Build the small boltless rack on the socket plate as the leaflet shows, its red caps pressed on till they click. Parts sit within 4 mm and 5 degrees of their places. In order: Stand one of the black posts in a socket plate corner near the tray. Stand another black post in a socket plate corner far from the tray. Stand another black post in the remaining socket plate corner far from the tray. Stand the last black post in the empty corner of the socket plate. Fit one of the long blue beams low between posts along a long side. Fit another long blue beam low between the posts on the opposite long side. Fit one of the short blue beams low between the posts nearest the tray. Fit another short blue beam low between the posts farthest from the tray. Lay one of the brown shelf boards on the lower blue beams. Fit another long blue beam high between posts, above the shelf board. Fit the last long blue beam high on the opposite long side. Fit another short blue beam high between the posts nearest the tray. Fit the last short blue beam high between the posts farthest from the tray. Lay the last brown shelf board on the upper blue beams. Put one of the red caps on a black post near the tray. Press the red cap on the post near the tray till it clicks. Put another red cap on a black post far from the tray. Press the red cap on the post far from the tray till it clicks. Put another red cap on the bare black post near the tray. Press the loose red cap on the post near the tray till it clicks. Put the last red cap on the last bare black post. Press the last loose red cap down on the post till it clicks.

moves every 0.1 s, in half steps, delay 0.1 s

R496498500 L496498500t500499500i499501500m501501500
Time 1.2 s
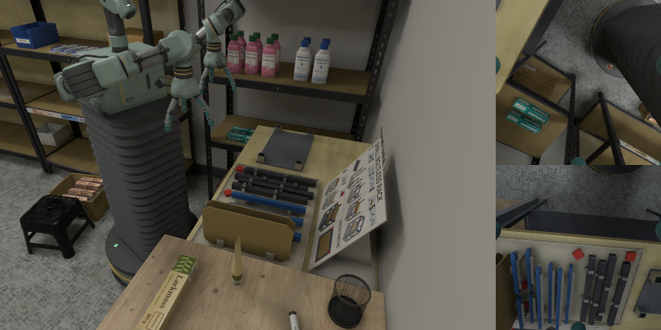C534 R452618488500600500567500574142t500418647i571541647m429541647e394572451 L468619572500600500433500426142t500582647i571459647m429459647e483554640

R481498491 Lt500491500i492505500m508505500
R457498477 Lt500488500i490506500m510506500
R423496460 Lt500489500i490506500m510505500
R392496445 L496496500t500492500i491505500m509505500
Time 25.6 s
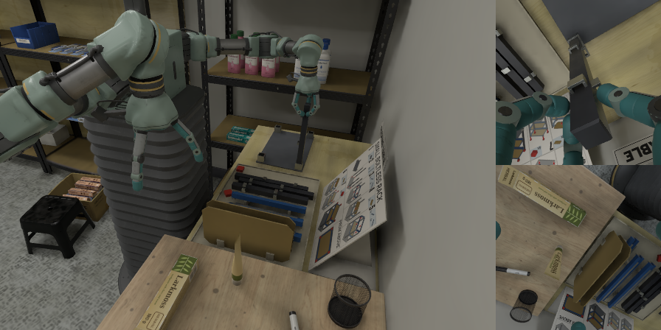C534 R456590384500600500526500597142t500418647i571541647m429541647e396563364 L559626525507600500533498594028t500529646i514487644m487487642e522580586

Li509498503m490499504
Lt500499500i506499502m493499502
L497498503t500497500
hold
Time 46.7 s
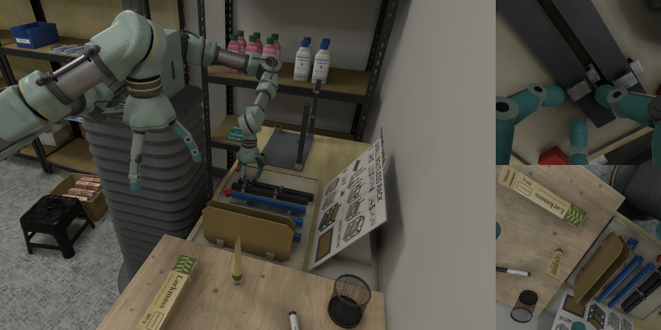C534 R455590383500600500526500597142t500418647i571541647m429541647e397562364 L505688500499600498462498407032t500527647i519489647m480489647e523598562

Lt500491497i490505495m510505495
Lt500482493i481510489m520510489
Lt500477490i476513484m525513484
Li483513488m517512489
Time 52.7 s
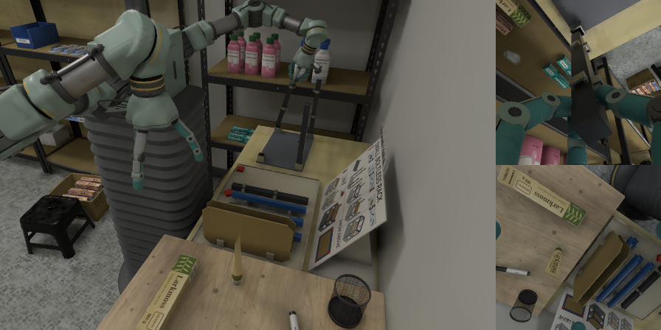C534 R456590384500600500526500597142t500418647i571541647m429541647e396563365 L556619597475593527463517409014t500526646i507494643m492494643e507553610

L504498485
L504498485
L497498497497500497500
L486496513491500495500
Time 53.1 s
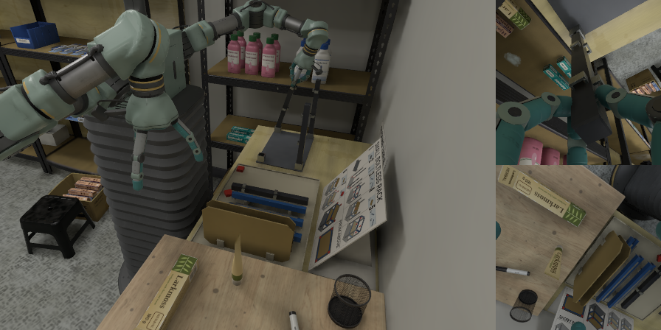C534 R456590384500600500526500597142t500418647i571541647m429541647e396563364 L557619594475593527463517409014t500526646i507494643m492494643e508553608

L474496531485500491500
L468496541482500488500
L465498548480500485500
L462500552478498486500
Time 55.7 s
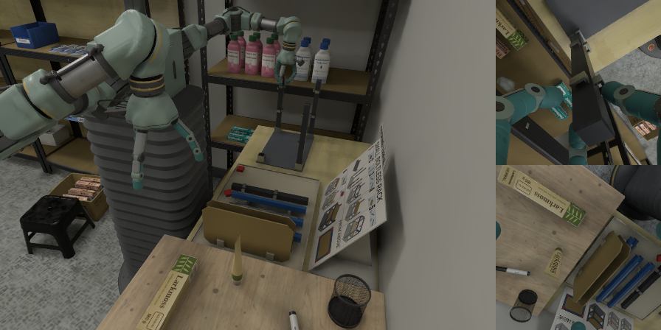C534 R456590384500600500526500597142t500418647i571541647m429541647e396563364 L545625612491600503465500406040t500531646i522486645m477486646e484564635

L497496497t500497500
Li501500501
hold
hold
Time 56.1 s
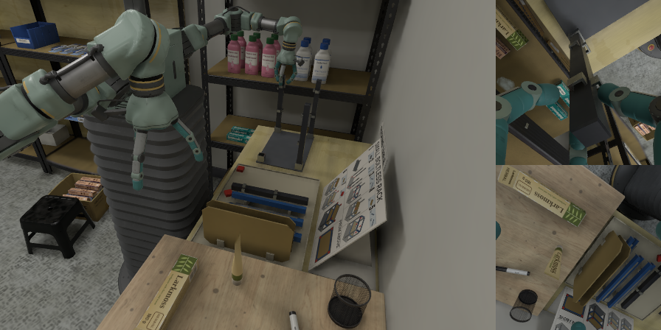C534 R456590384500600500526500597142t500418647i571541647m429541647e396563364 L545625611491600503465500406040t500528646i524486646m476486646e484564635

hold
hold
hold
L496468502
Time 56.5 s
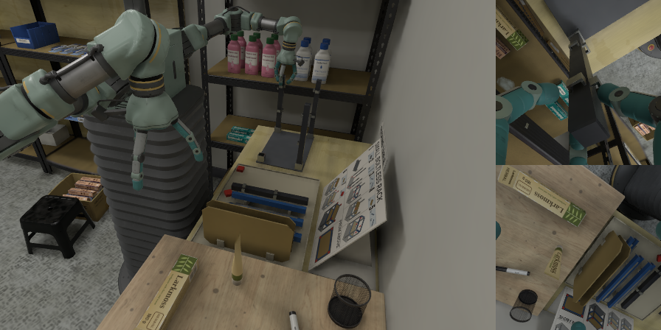C534 R456590384500600500526500597142t500418647i571541647m429541647e396563364 L545625611491600503465500406040t500528646i524486647m476486646e484564635

L497438499
L496406495
L492402482
L478436440502498499500
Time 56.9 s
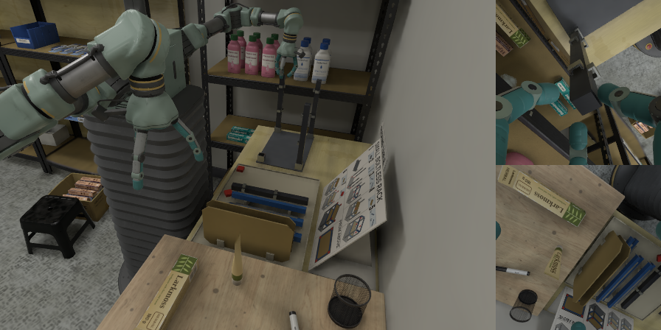C534 R456590384500600500526500597142t500418647i571541647m429541647e396563364 L544612611492600503465500406040t500528646i524486647m476486646e483559635

L465486397
L455532369501496502500
L453556363499496503500
L452568366499494503500
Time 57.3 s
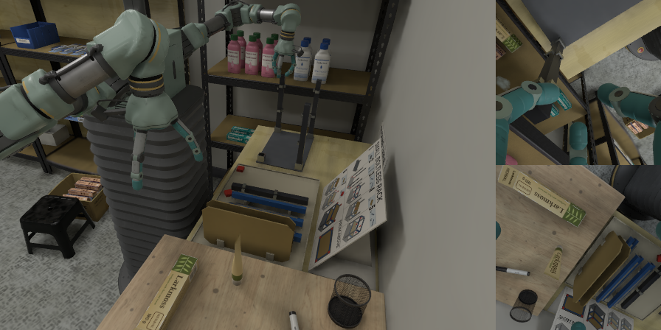C534 R456590384500600500526500597142t500418647i571541647m429541647e396563364 L538614591491600504467501406040t500528646i524486647m476486646e487559632

L450574367
L451574369498496501500
L448574368497496499500
L448574368497496499500e570522432
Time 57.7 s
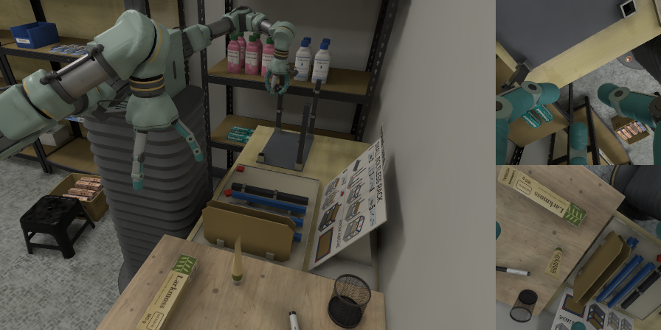C534 R456590384500600500526500597142t500418647i571541647m429541647e396563364 L530627567491599504469501405040t500528646i524486647m476486646e497562624

L448574368497496499500
L446574369
L446572369497498497500
L445572371
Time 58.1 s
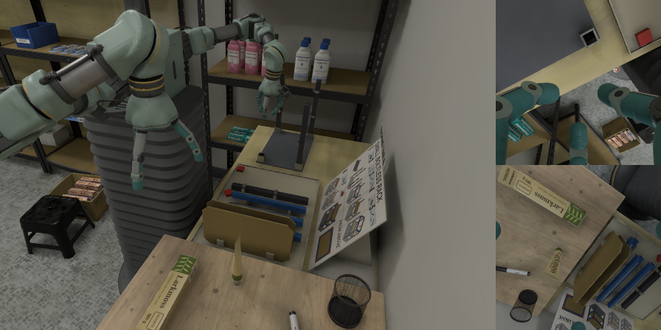C534 R456590384500600500526500597142t500418647i571541647m429541647e396563365 L521641543491600504471501404040t500528646i524486647m476486646e511568608

L445570371497498497500
L443570372497498497500
L443570372498498495500
L441570373
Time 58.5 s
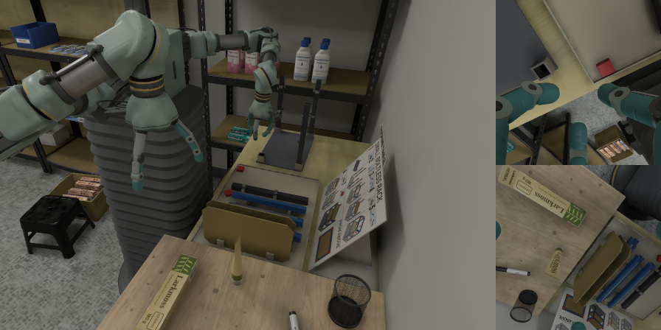C534 R456590384500600500526500597142t500418647i571541647m429541647e396563364 L511654519493600503471501404040t500528646i524486647m476486646e522578586

L442572375498500495500
L442572379495500493500
L446574388495500493500
L455568413495500493500
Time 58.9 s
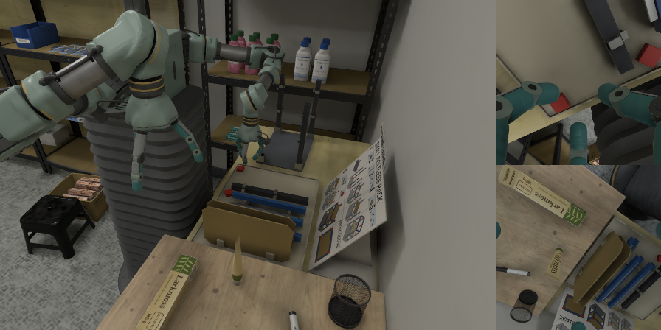C534 R456590383500600500526500597142t500418647i571541647m429541647e396563364 L501667497497600501471500404040t500528646i524486647m476486646e524590561

L470560441498500495500
L484538474
hold
hold
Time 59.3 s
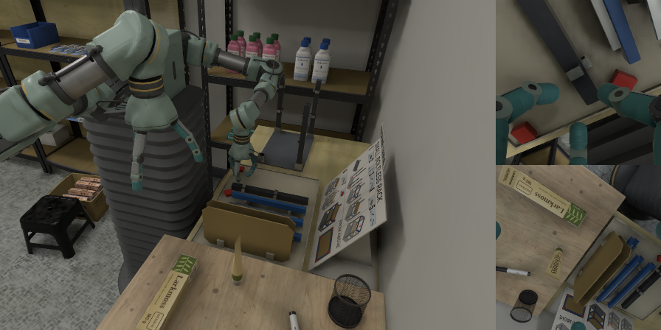C534 R456590383500600500526500597142t500418647i571541647m429541647e396562365 L498676489499600501472500404040t500528646i524486647m476486646e523597552

L499498503
hold
hold
Le504484494
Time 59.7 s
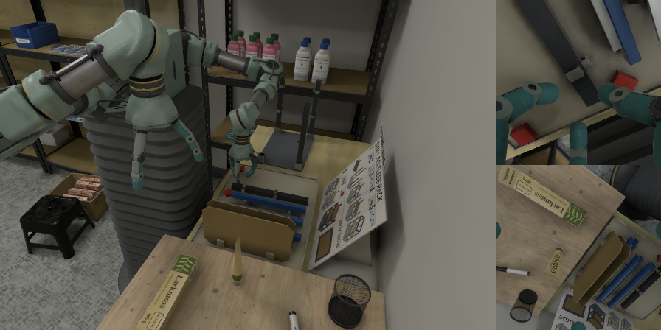C534 R456590384500600500526500597142t500418647i571541647m429541647e396563365 L498676489499600500472500404040t500528646i524486647m476486646e523597552

Le508458483
Le509438470
Le508424464
Le504422459
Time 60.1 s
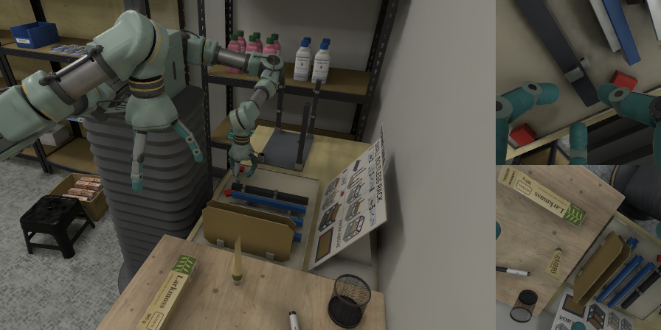C534 R456590384500600500526500597142t500418647i571541647m429541647e396563365 L498676489499600500471500404040t500528646i524486647m476486646e524588548

Le499422454
Le495428454
Le493442459
hold
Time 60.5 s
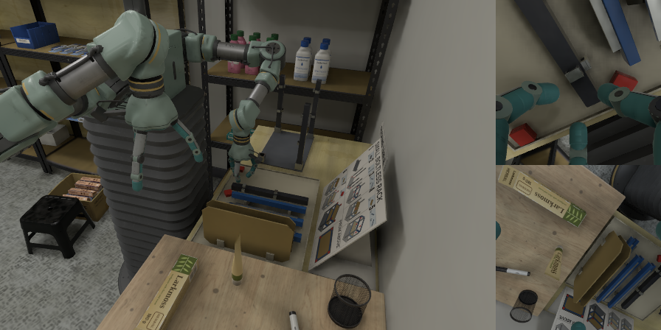C534 R456590383500600500526500597142t500418647i571541647m429541647e396563365 L498676489499600500472500404040t500528646i524486647m476486646e524575540

hold
hold
hold
hold
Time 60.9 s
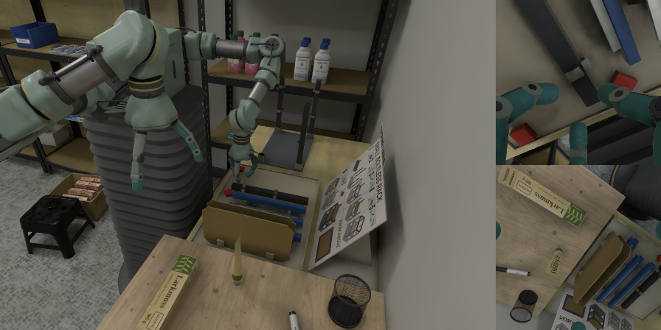C534 R456590384500600500526500597142t500418647i571541647m429541647e396562364 L498676489499600500472500404040t500528646i524486647m476486646e523574539

L499516503497500499500
L500536504
L498552505
L500552504499502498500
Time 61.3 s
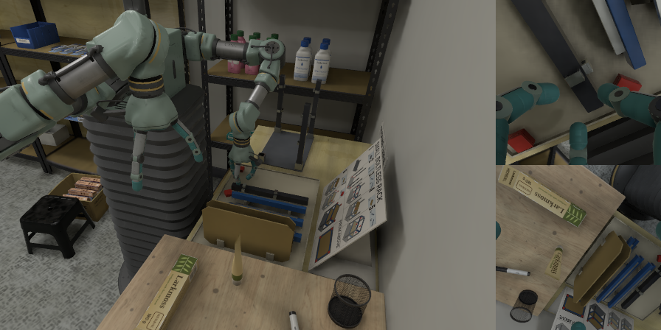C534 R456590383500600500526500597142t500418647i571541647m429541647e396562364 L498681489499600499472499404040t500528646i524486647m476486646e523578539

L499548503
L499542503
L498528501
hold
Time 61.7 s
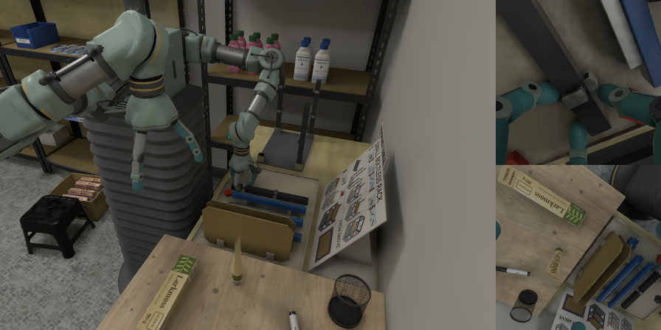C534 R456590383500600500526500597142t500418647i571541647m429541647e396562364 L498689489500600500471500404040t500528646i524486647m476486646e522585538

hold
Lt500497500i497502500m503502500
Lt500490500i496503500m508505500
hold
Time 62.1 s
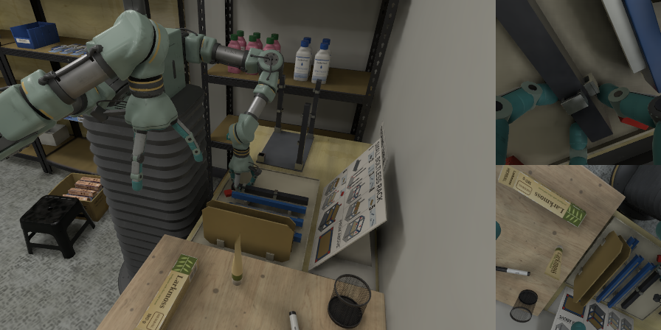C534 R456590384500600500526500597142t500418647i571541647m429541647e396562364 L498689489500600499471500404036t500525646i523486647m478487646e522585537

Lt500496500i496503500m504502500
L497500503t500502500i496503500m499500500
Li495503500
Lt500499499i497502499m501501499
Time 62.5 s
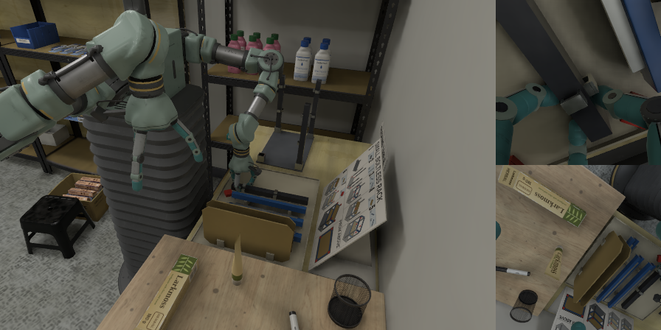C534 R456590383500600500526500597142t500418647i571541647m429541647e396562364 L498689489500600499471500404032t500524647i521487647m480488647e522585537

Lt500489496i490507495m511507495
Lt500481492i480512489m521512489
Lt500476489i475515484m526516484
Lt500476488i482515487m518515487
Li492514492m509515492
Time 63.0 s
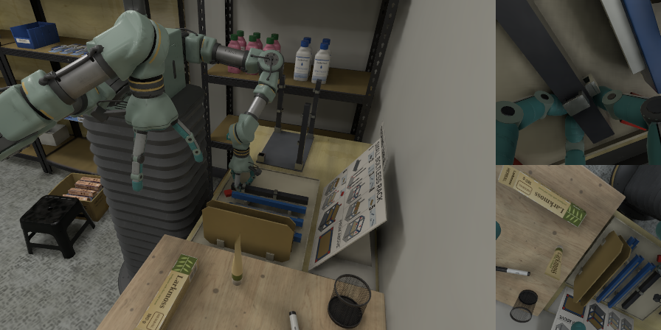C534 R456590383500600500526500597142t500418647i571541647m429541647e396562364 L498689489500600499471499404014t500522646i506490642m494490642e522585538

Li494515493m507515493
Lm506516493
Li495516494m506517493
hold
L497494503i496517494m505517493
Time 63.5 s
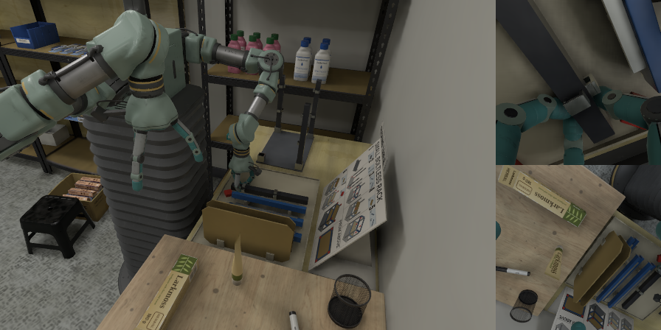C534 R456590384500600500526500597142t500418647i571541647m429541647e396562364 L498689489500600499471499404014t500522646i506490642m494491642e523585538

L501472502
L504444500499500498500t500475487i497517494m504518493
L510414498498500495500
L516400497497500488500i498518494m503518494
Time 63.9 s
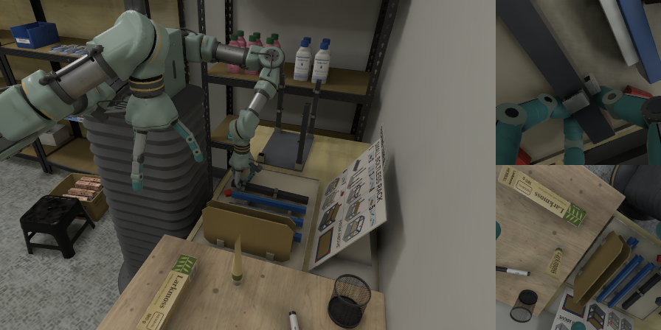C534 R456590384500600500526500597142t500418647i571541647m429541647e396562364 L499682489501600499471499404014t500523647i507491643m494491642e523579539

L522394495495500485500
L530394493494500481500i498518494m501519494e493406503
L535398491493500479500
L542402490495500478500t500474486i499518494m499519495
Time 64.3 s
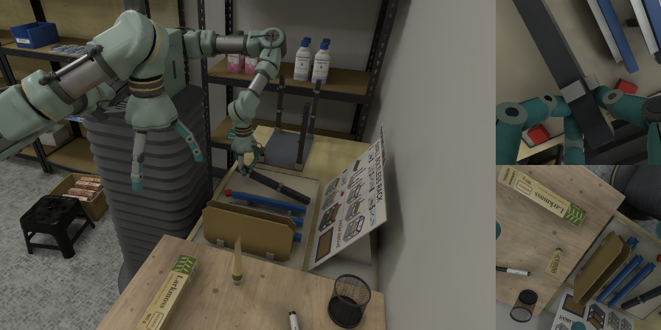C534 R456590384500600500526500597142t500418647i571541647m429541647e396563365 L504664487511599496471499404014t500523647i508491643m494491642e523563540

L549404487495500478500t500476488i486512488m513512489
L555408486495500478500
L561416484493500479500
L566420482493500479500m510513491
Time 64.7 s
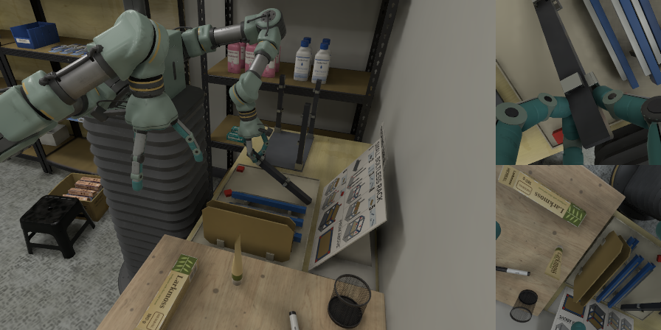C534 R456590384500600500526500597142t500418647i571541647m429541647e396563365 L514647484524597492471500404014t500523646i507491643m496490641e520549543

L573426481493500479500
L578432479493498479500
L582440477493498479500
L582444479496496480500i488514489m509514491
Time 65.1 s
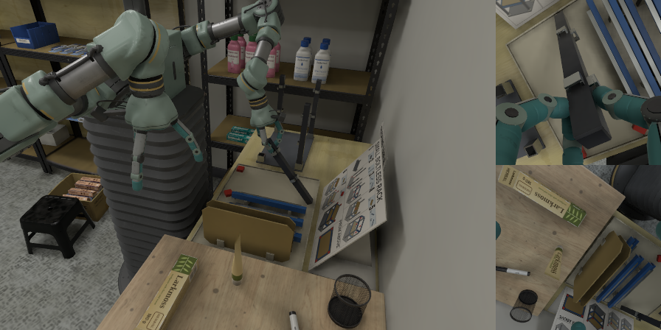C534 R456590384500600500526500597142t500418647i571541647m429541647e396563365 L528635480535593488471499404014t500523646i507491642m496490641e518542545

L566442491498482486500
L539438509503464492500
L500432544505436502500m510513491e475450487
L471428578507414512500i487513489e473444503
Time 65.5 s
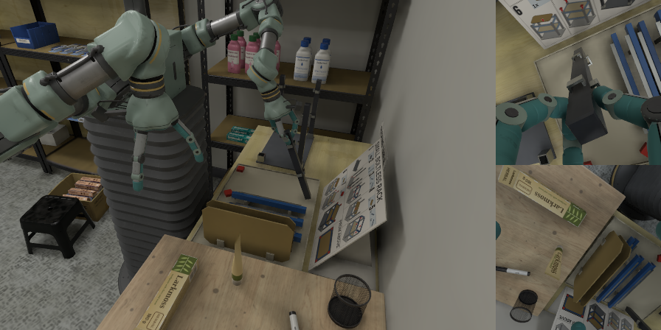C534 R456590383499600500526500597142t500418647i571541647m429541647e396563365 L537625481542591497490501400014t500523646i507491642m496491641e515536544

L456432607506398519500
L453440621506394524500
L461450629502394525500
L470458629500394524500
